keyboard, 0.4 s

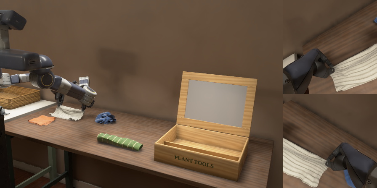R -406 656 2037, -30 94 -15, 44 28 86, 0, tips 15 37 125, 17 52 126, 6 45 63, -10 43 57, -22 42 52. L -605 654 2140, 4 95 -32, -44 -27 -86, 0, tips 16 -36 125, 17 -51 125, 7 -45 63, -10 -43 56, -22 -41 51. Base. Camera 1538, 1 25 97, 100 -2 0

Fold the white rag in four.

R> d11 f17 w22 k3 j1 L> d12 f18 w23 k3 j2
